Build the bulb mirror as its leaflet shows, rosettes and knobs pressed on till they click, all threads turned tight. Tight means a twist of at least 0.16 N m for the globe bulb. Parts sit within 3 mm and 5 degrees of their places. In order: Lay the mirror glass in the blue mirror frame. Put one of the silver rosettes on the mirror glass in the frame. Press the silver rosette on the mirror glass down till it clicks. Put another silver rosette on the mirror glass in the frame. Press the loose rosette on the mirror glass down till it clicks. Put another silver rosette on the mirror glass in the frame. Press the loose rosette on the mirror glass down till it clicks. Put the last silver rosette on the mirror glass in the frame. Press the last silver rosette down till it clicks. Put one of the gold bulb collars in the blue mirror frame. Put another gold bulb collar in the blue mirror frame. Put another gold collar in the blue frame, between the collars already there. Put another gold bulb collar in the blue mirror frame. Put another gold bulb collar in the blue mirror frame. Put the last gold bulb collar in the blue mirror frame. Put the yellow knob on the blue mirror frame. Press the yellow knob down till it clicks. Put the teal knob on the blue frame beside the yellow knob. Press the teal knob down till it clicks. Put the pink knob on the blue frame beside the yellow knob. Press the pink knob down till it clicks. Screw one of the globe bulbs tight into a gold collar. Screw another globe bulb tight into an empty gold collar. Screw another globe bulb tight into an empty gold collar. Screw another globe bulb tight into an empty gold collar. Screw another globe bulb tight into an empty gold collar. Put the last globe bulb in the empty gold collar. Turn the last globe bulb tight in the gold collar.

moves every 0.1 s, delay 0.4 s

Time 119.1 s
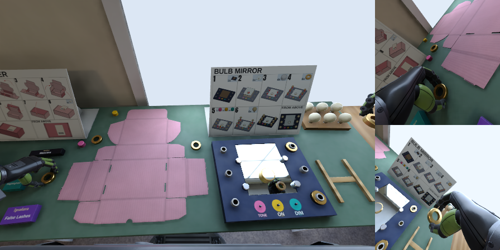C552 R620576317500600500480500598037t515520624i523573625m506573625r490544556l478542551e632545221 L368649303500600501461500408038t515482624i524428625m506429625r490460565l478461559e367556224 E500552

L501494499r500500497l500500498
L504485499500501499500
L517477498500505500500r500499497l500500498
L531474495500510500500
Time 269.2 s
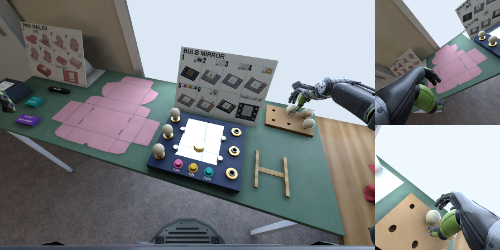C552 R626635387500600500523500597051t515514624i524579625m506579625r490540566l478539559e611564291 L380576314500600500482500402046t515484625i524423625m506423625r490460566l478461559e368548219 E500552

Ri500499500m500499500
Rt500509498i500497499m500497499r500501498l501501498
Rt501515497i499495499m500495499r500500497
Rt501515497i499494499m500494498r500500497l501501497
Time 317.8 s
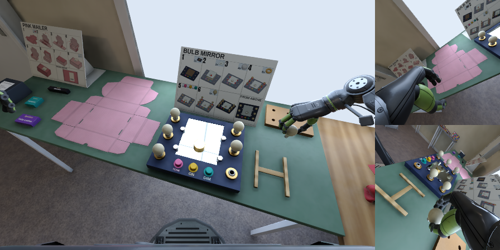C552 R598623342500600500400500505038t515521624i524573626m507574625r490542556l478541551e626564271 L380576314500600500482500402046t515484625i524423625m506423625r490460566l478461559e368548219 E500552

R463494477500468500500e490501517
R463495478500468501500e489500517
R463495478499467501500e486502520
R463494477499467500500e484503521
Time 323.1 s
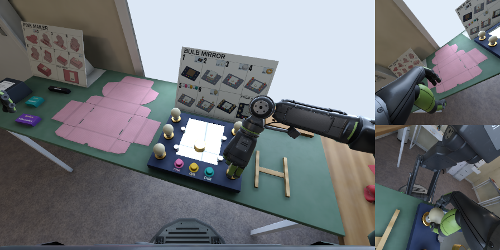C552 R542629307499600500443500418037t514523624i524574625m506576625r490543556l478541551e614569288 L380577314500600500482500402046t515484625i524423625m506423625r490460566l478461559e369548219 E500552

hold
hold
Rt502506499i499495499m500494499
R505500501t499500500i500499500m500499500
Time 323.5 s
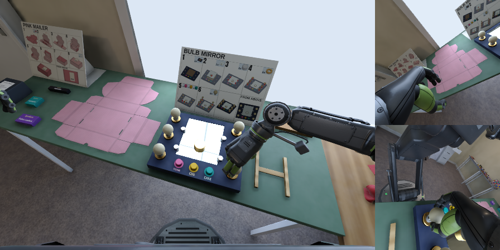C552 R542629307499600500418499443037t514524624i524574625m506577625r490543556l478541551e620569281 L380576314500600500481500402046t515484625i524423625m506423625r490460566l478461559e368548219 E500552

Rt500498500i500502500m500502500
Rt500496500i500502500m500502500
Ri500501500
R502500500t500498500
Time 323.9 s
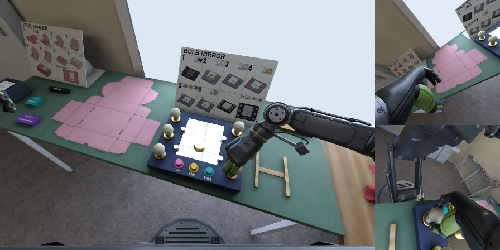C552 R542629307499600500417499444038t514524624i524575625m506577625r490543556l478541551e620569280 L380577314500600500481500402046t515484625i524423625m506423625r490460566l478461559e369548219 E500552

R501499500501496499500t500493500i499503500m500502500r500498503l500500502
R500499499501491499500t501493500i499504500m500503500r500497504l500499503e494498509
R499499499500483500500r500498506l501498506
R498498499500477501500i500499500m501500500
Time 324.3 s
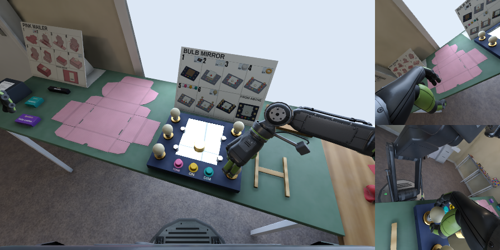C552 R542629307499600500417499444045t514520624i525579625m506582625r490543556l478541551e619568280 L380576314500600500481500402046t515484625i524423625m506423625r490460566l478461559e368548219 E500552

R498498499500477500500m500496500r500500502l500500503
R498498498500480500500r500500502l500500502
R499499498500487500500r500500502l500500502
R500499499500494500500
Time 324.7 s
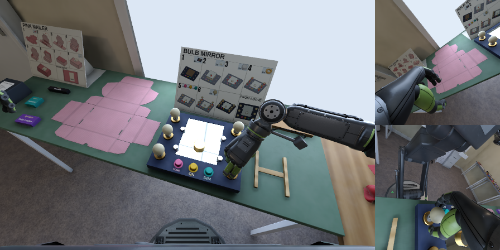C552 R542629307500600500429500429055t515514624i524583625m506584625r490540561l479540555e617568283 L380577314500600500482500402046t515484625i524423625m506423625r490460566l478461559e368548219 E500552

R501500499500498500500r500500502
Rl500500501
hold
R501499499
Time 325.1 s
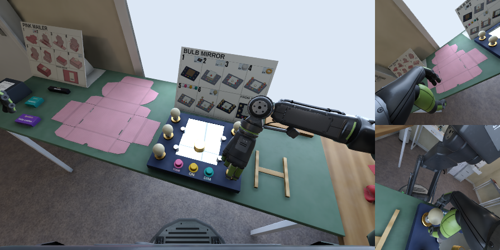C552 R541629306500600500449500414052t515513624i524580625m506580625r490540564l479540558e612570289 L380577314500600500482500402046t515484625i524423625m506423625r490460566l478461559e368548219 E500552

hold
R503499493t500505500i500497500m500498500
R505499486t500503500m500497500
R505500481t500506500e509496491
R506500482t501512499i499495500m500495499r500500497l500500498
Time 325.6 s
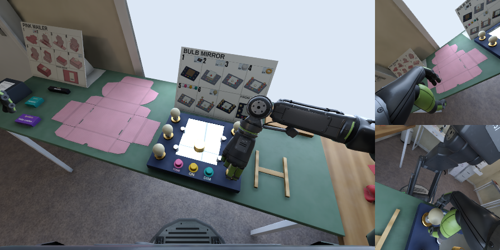C552 R541629306500600500450500414052t515513624i524580625m506580625r490540566l478539559e611570290 L380577314500600500481500402046t515484625i524423625m506423625r490460566l478461559e368548219 E500552

R519499502t501518497i499494499m500494498l501500497
R529499521
R512499518t499493501i501503500m500503501r500500502l500500501
R487500504t499488502i501505501
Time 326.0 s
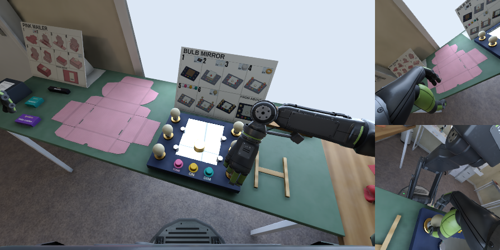C552 R542629301500600501450501414050t515513624i524578625m506577625r490540565l478540559e614569287 L380577314500600500481500402046t515484625i524423625m506423625r490460566l478461559e368548219 E500552

R478500503m500504502
R479499509r500500502l500500501
R482499512
R484500512m499496499
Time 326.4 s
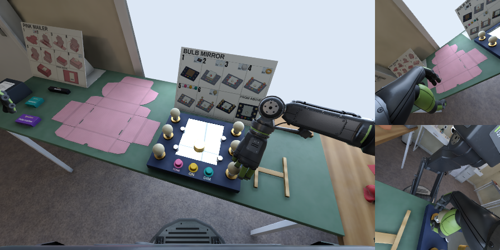C552 R548629306500600500450500414036t515524623i523574625m507576625r490540564l479539558e616568285 L380577314500600500482500402046t515484625i524423625m506423625r490460566l478461559e368548219 E500552

R489500518
R492500518i499495499e487498513
R488500495i498491499
R485499471i499488499
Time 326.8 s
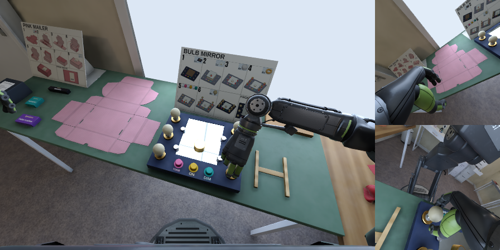C552 R540629309500600500450500413049t515517624i525581626m507580626r490540566l478539559e611570291 L380577314500600500482500402046t515484625i524423625m506423625r490460566l478461559e368548219 E500552

R498499475i500495500
R516499492i500500501
R523500495i500503501
R522500488t505502500
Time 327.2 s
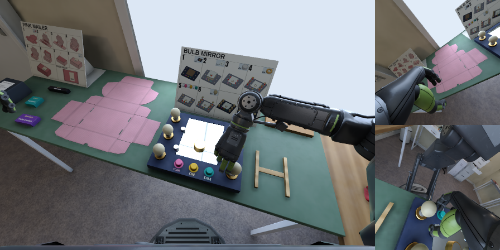C552 R535629309500600500450500414046t515516624i523577625m506577625r490540566l478539559e606570294 L380577314500600500481500402046t515484625i524423625m506423625r490460566l478461559e368548219 E500552

R514500481
R509499481t505505501
R519499502t503507501
R529500522t501506500e505492496
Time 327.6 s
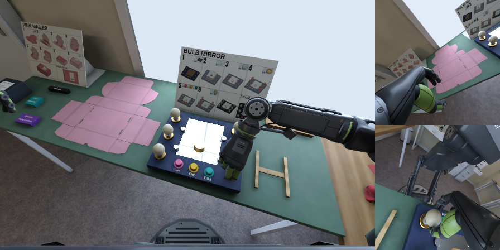C552 R540629305500600501450500414049t512513624i523577626m506577625r490540566l478539559e611570290 L380577314500600500481500402046t515484625i524423625m506423625r490460566l478461559e368548219 E500552

R512500519t499501500
R488500504t498499500
R478500502t498498500
R479499508
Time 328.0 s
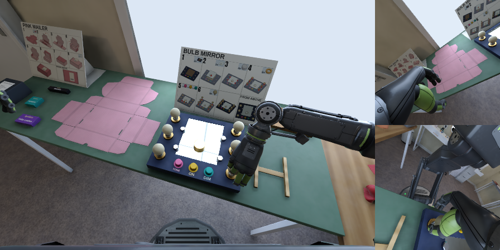C552 R547629303500600501450500414045t517517625i523577626m506577625r490540566l478539559e616569285 L380576314500600500482500402046t515484625i524423625m506423625r490460566l478461559e368548219 E500552

R482499512
R485500513m499496499
R490500518i500497499m500496499
R493499518m500499500
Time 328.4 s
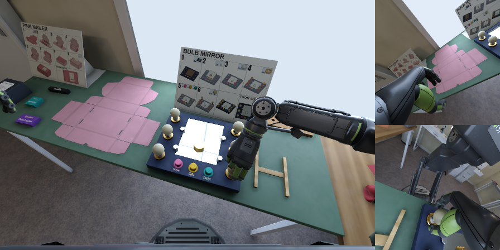C552 R543630306500600500450500413047t515517625i523577626m507580626r490540566l478539559e613569288 L380577314500600500482500402046t515484625i524423625m506423625r490460566l478461559e368548219 E500552

R488499495i499491499
R485499471i499488499
R498500475i500495500e508497494
R516500492i500500501e511495491
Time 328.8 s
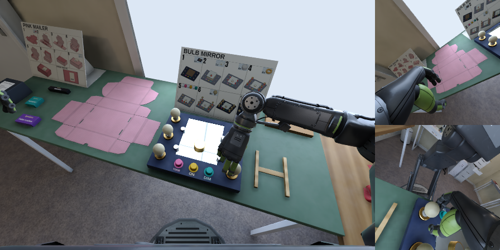C552 R538630312500600500450500414050t515517625i524586626m506577625r490540566l478539559e607570294 L380577314500600500482500402046t515484625i524423625m506423625r490460566l478461559e368548219 E500552

R523499495i500503501
R522500488t505502500i500502500
R515500481
R510499481t505505499
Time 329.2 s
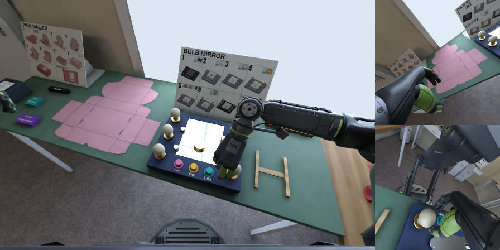C552 R535630306500600501450501414046t512515625i524575625m506577625r490540566l478539559e608570293 L380577314500600500481500402046t515484625i524423625m506423625r490460566l478461559e368548219 E500552

R519499501t503507499
R529500522t501506499
R513500519t499501500
R487500505t498498500
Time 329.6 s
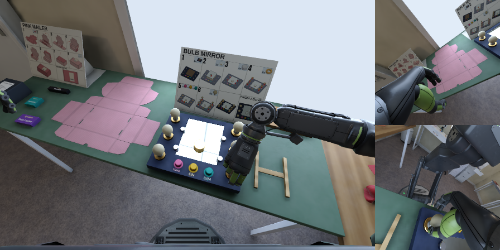C552 R542630301500600501450500414050t515512625i524577625m506577625r490540566l478539559e614569287 L380577314500600500481500402046t515484625i524423625m506423625r490460566l478461559e368548218 E500552

R478500502
R480499507
R487499505e492498510
R493499499m499496499
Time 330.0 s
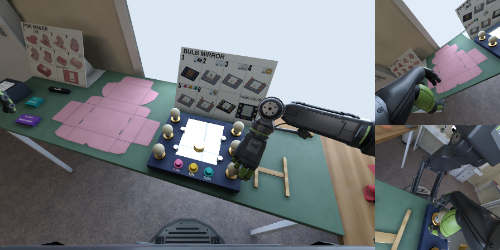C552 R548630306500600500450500414044t517518624i524577625m507578625r490540566l478539559e616568285 L380577314500600500482500402046t515484625i524423625m506423625r490460566l478461559e368548219 E500552

R498499496
hold
hold
Rm501500500
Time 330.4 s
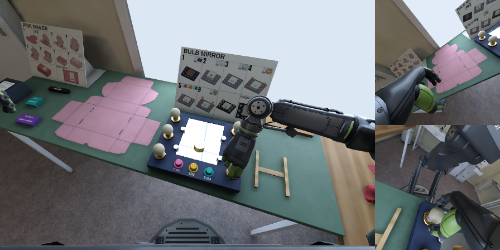C552 R542630307500600500450500413047t515516624i524577625m506579626r490540566l478539559e611569290 L380577314500600500481500402046t515484625i524423625m506423625r490460566l478461559e368548219 E500552

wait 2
R496500507
R492500514
R492500520m499500500
R494500519
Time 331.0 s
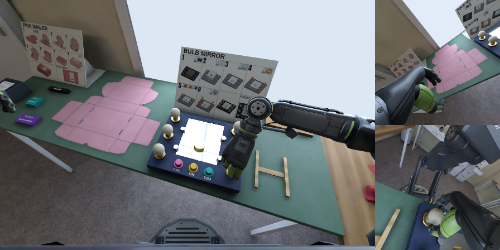C552 R541630306500600500450500414046t515516624i524577625m507577625r490540566l478539559e611569290 L380577314500600500481500402046t515484625i524423625m506423625r490460566l478461559e368548219 E500552

R489500495i499492500
R486500471i499490499
R499499475i500496500
R516499492i500501500
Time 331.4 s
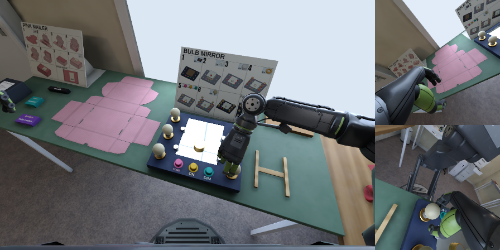C552 R538630311500600500450500414049t515516624i524583626m507577625r490540566l478539559e607570294 L380576314500600500482500402046t515484625i524423625m506423625r490460566l478461559e368548219 E500552

R524500494
R523500488t504502501
R515499481t505504501e514493487
R510499481e510494490
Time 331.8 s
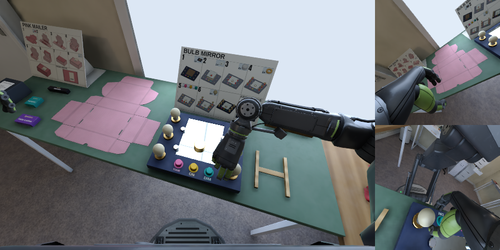C552 R534630306500600501450501414046t513516624i523575625m506577625r490540566l478539559e608571293 L380577314500600500481500402046t515484625i524423625m506423625r490460566l478461559e368548219 E500552

R519499501t503507500
R529500522t501507500
R513500519t499501500
R488500504
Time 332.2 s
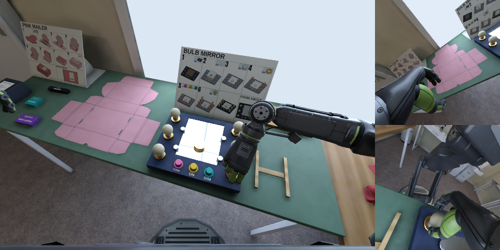C552 R542630302500600501450500414051t514511625i523577625m506577625r490540566l478539559e614569287 L380576314500600500481500402046t515484625i524423625m506423625r490460566l478461559e368548219 E500552

R478500502t498498499
R479499508
R482499512t499499500
R485499513m500496500
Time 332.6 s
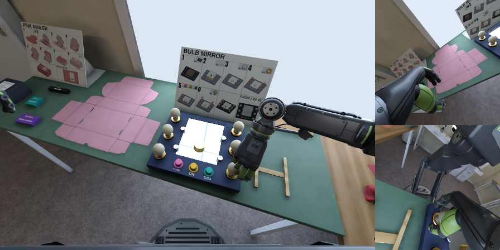C552 R549630306500600500450500414044t517519625i523577625m506577625r490540566l478539559e616568285 L380576314500600500482500402046t515484625i524423625m506423625r490460566l478461559e368548219 E500552

R490500517m500496500
R493500518i499495500m500499500
R488500495i499491500e495499505
R485500471i499489500
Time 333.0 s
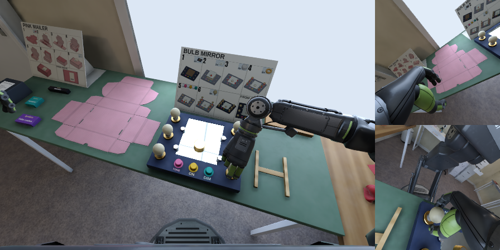C552 R541631308500600500450500413048t515517624i524580625m506580626r490540566l478539559e610570291 L380577314500600500482500402046t515484625i524423625m506423625r490460566l478461559e368548219 E500552

R499499475i500495500
R516499492i500501500
R523499495t503501500
R522499488t505502500
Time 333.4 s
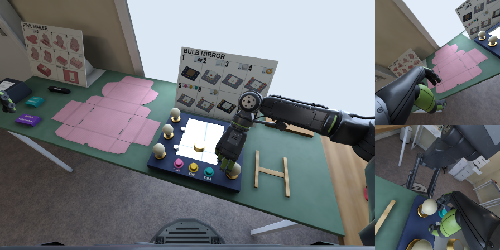C552 R536631311500600500450500414047t515516625i523579626m506577625r490540566l478539559e606571294 L380577314500600500482500402046t515484625i524423625m506423625r490460566l478461559e368548219 E500552

R515500481t506503500
R510500481t505505500
R519499501t503506499
R529499522t501506499
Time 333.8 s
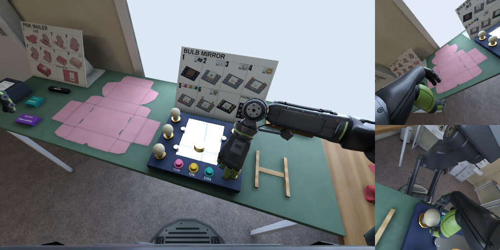C552 R539631305500600501450500414048t511514624i523576626m506577625r490540566l478539559e611570290 L380577314500600500481500402046t515484625i524423625m506423625r490460566l478461559e368548219 E500552

R513500519t499501500
R488500505t498499500e490500512
R478500502
R480499507t499499500
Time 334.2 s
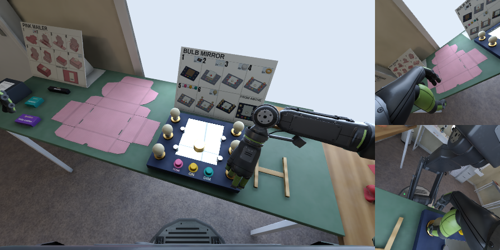C552 R545631301500600501450500414046t517516624i523577626m506577625r490540566l478539559e616569285 L380576314500600500482500402046t515484625i524423625m506423625r490460566l478461559e368548219 E500552

R487499504
R493498499t500504500i500495500m499498499
R498499497i500499500
R500500497t500504500m500501500
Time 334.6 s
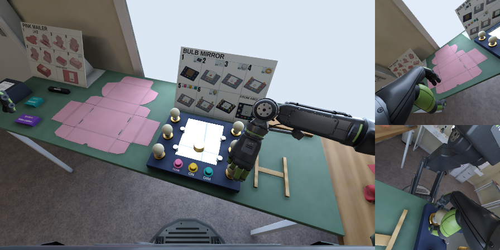C552 R544631306500600500450500413047t516517624i523577626m507580626r490540566l478539559e612569289 L380576314500600500482500402046t515484625i524423625m506423625r490460566l478461559e368548219 E500552

Rt499504500
Rt500502500i500497500m500498500r500500499
Rt500508499i500494499m500495499r500500497l501500498
Rt501514497i500491498m500493498
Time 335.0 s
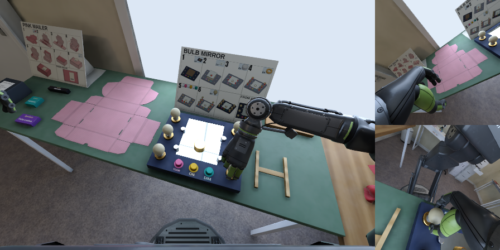C552 R541631306500600500450500414043t516519624i523575626m506579625r490540566l478539559e611570290 L380577314500600500482500402046t515484625i524423625m506423625r490460566l478461559e368548219 E500552

Rt501515497m500494499r500500497l501500497
Rt501516497i499492499m500494499r500500497
R501499499500501500500t501518496i499491499m500494499l500500498
R501499499500506500500t501519495i499490498m500493498r500500497l500500498
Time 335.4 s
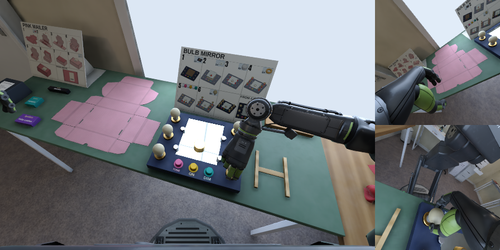C552 R541631306500600500450500414040t515520624i523574626m506577625r490540565l479539559e611570290 L380577314500600500481500402046t515484625i524423625m506423625r490460566l478461559e368548219 E500552

R501500499500512500500t501516496i499491498m500494498l500500498
R501500499500515500500t501514497i499492499m500495499r499500497l500501498
R500499499500516500500t504516497m500494499l500501498
R500499499500516500500t505518496i498491498m499493498r500501498l500501498
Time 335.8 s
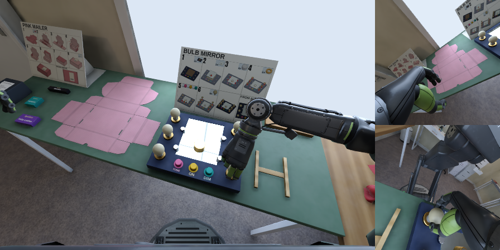C552 R541631306500600500448500415037t515522624i524573625m506575625r491540562l479540556e611570290 L380577314500600500482500402046t515484625i524423625m506423625r490460566l478461559e368548219 E500552

R500500499500515500500t506520496m499492498r500501498l500501498
R500500500500511500500t507521495i498489498m499490498
R500499500501507501500i498490498r500501499l500501499
R500499500501506501500
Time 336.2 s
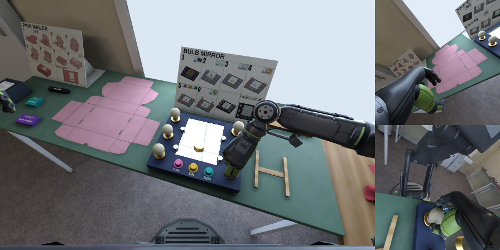C552 R541631306500600500429500430037t512522624i525572625m507575625r490540558l478541553e616570285 L380576314500600500482500402046t515484625i524423625m506423625r490460566l478461559e368548219 E500552

R500500500500506500500
R500500500500506500500t508521495r499501499
R501499500500500500500
hold
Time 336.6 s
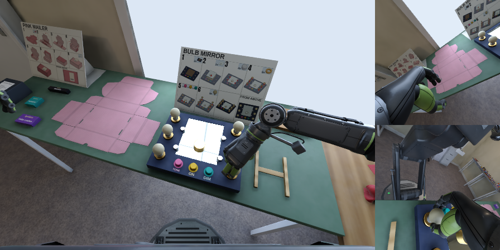C552 R541631306500600500421500439036t512522624i524571625m506575625r490541557l478542551e618569282 L380576314500600500482500402046t515484625i524423625m506423625r490460566l478461559e368548219 E500552

R500500500500499500500
hold
hold
R501499500t507518496i498491498m500492498r500501500
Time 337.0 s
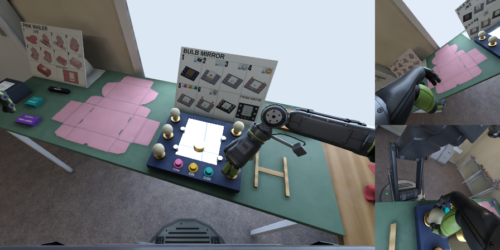C552 R541631306500600500419500441036t513522624i524571625m506575625r490542556l478542551e618569281 L380576314500600500482500402046t515484625i524423625m506423625r490460566l478461559e368548219 E500552

Rt503508499i499496499m500497499
Rt500499500i500501500m500501500r500499500
R501497499t499497500i500503500m500503500r500499500
R501491499t500495500i500504500m500504500
R502482500500501500500t500498500m500501500r500500501l500499501
R508468501500506500500t500494500i500507500m500505500r500499502l500499502
R517458501500512500500t501483500i500517500m500517500r500499504l501498503
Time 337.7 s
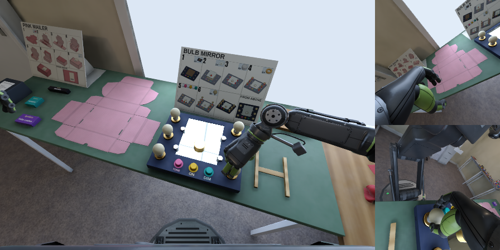C552 R541631306500600500420500440039t514521624i525573625m506576625r490542556l478542551e618569281 L380577314500600500482500402046t515484625i524423625m506423625r490460566l478461559e368548219 E500552

R529459502500520500500t501472499i499527499m500527500l501498503
R540464504500528500500t501475499i499524499r500500506l501498503
R545468505500532500500l501498503
R545469505500532500500m500504500r500500504
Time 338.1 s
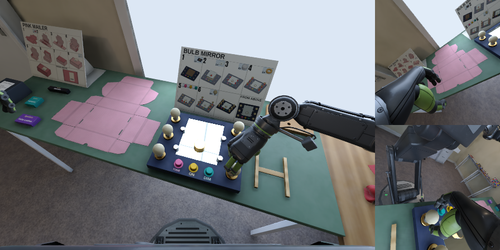C552 R543621306500600500416500446049t514515624i524579625m506581625r490541558l478541552e620566279 L380577314500600500482500402046t515484625i524423625m506423625r490460566l478461559e368548219 E500552

R544470505500532500500r500500502l500500502
R543471505499531500500r500500502
R536475505499526500500
R528481504500520499500l500501501
